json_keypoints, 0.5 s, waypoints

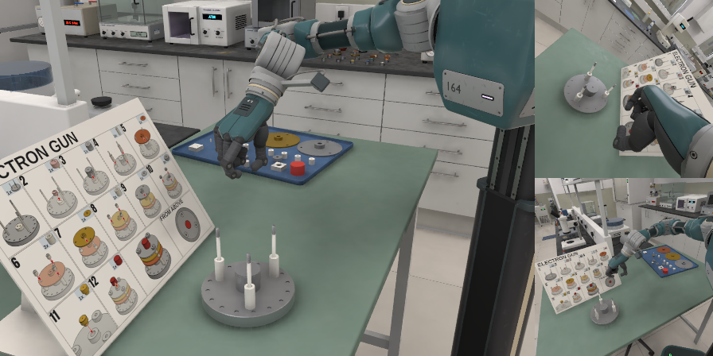R 482 -114 160, 6 1 -100, 90 42 6, 19, tips 16 22 106, 17 69 106, 6 44 73, -10 40 65, -22 39 59. Base. Camera 805 635 523, -40 -82 -41, -90 44 -1
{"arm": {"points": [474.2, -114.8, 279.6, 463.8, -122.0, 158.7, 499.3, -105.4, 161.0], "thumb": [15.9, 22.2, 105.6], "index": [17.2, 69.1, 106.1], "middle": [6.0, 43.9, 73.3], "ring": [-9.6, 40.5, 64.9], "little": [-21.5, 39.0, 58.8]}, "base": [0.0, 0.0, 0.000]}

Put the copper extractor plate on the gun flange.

{"arm": {"points": [412.1, -266.8, 280.3, 395.9, -266.2, 159.6, 436.8, -272.8, 161.2], "thumb": [16.0, 21.4, 106.6], "index": [16.3, 72.4, 107.9], "middle": [6.0, 43.7, 74.1], "ring": [-10.1, 40.4, 66.1], "little": [-21.4, 39.0, 59.6]}, "base": [0.1, 0.1, 0.000]}
